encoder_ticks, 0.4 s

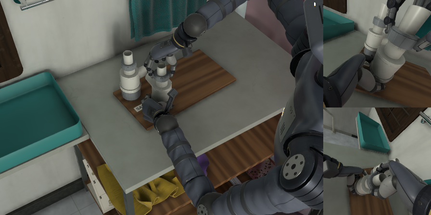R joints 105 62 -110 120 -119 57 -122, 524 -233 180, 0 0 -100, 99 17 0, 45, tips 14 16 124, 24 76 125, 6 76 125, -10 43 55, -22 42 50. L joints 34 -2 -54 75 36 -35 56, 524 -229 40, -17 -80 -57, -98 20 0, 62, tips 16 -9 125, 24 -86 125, 6 -86 125, -10 -43 56, -22 -42 51. Torso joints 667. Base. Camera 245 791 1165, 18 -65 -74, -97 -25 -1
3239,2757,797,3409,699,2697,658,45,14,16,124,24,76,125,6,76,125,-10,43,55,-22,42,50,2433,2028,1430,2904,2454,1654,2691,62,16,-9,125,24,-86,125,6,-86,125,-10,-43,56,-22,-42,51,667,0,0,2048

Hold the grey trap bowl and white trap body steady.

3196,2591,837,3382,654,3084,1244,30,21,59,109,21,53,119,6,55,118,-10,44,55,-21,42,50,2435,2027,1430,2900,2456,1655,2689,48,19,-53,113,22,-62,122,6,-63,120,-10,-44,56,-21,-42,51,666,0,0,2048
